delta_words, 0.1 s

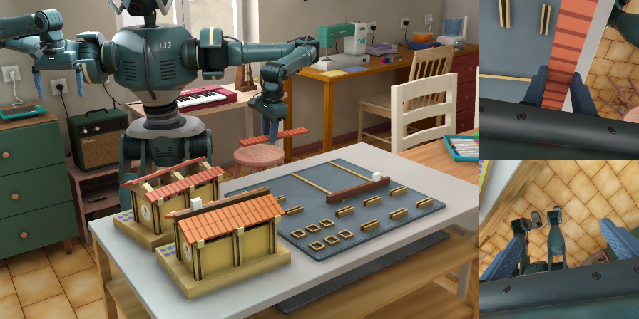R -548 362 1464, 0 100 0, -100 0 2, 110. L 74 535 1495, -8 99 10, -50 -12 85, 32. Base. Camera 718, -1 38 93, 100 4 0

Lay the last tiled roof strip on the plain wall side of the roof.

R right 0 L left 42 up 16 near 37 tipaway 2 ccw 2 tipleft 2 close 32
